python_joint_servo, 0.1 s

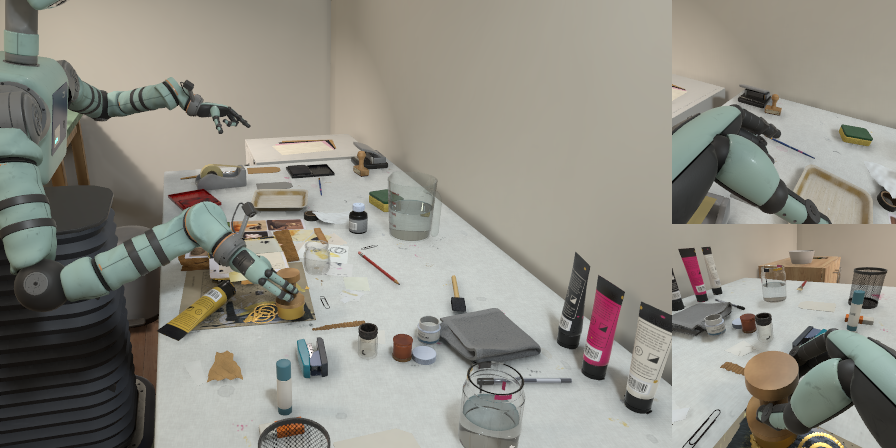R joints 13 32 4 108 13 -86 136, 539 -455 58, 73 3 -68, 7 -100 3, 20, tips 12 18 104, 20 49 106, 5 51 106. L joints 18 68 -7 131 51 -61 127, 518 261 203, 47 -67 -57, -82 -57 0, 61, tips 13 11 103, 13 -89 104, 5 -36 62. Torso joints 198. Base. Camera 380 -1400 575, 24 90 -37, 97 -25 0
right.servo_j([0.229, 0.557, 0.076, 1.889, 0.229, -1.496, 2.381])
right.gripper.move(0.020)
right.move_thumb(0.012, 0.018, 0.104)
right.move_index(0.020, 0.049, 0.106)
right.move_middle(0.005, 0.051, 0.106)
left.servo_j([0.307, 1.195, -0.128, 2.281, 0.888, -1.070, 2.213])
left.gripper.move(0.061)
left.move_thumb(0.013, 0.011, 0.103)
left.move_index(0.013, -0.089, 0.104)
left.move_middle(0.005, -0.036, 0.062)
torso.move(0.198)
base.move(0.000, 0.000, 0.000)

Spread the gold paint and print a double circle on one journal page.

right.servo_j([0.238, 0.545, 0.089, 1.958, 0.273, -1.574, 2.363])
right.gripper.move(0.005)
right.move_thumb(0.014, 0.032, 0.101)
right.move_index(0.018, 0.040, 0.102)
right.move_middle(0.005, 0.045, 0.104)
left.servo_j([0.303, 1.194, -0.127, 2.281, 0.885, -1.068, 2.212])
left.move_middle(0.005, -0.037, 0.062)
